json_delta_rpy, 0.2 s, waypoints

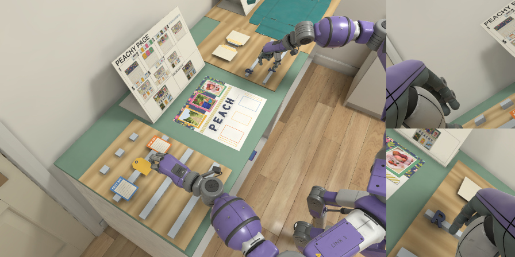R 587 -319 77, -3 0 -100, 100 2 -3, 29, tips 15 17 124, 15 77 125, 6 44 74, -10 40 66. L 695 357 104, 71 1 -70, -70 -1 -71, 20, tips 15 -30 125, 24 -65 125, 6 -65 125, -10 -40 66. Base. Camera 364 666 947, 30 -48 -82, -85 -53 0

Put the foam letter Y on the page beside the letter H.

{"right": {"position": {"x": -8.4, "y": -49.1, "z": -2.9}, "rotation": {"roll": 0.0, "pitch": -0.9, "yaw": -0.4}, "thumb": {"thumb_x": 0.1, "thumb_y": -0.2, "thumb_z": 0.0}, "index": {"index_x": 0.0, "index_y": 0.1, "index_z": 0.0}, "middle": {"middle_x": 0.0, "middle_y": 0.0, "middle_z": 0.1}, "ring": {"ring_x": 0.0, "ring_y": 0.1, "ring_z": -0.6}}, "left": {"position": {"x": 0.1, "y": 0.0, "z": -0.4}, "thumb": {"thumb_x": 0.1, "thumb_y": 0.7, "thumb_z": 0.1}, "ring": {"ring_x": 0.0, "ring_y": 0.0, "ring_z": 0.1}}}
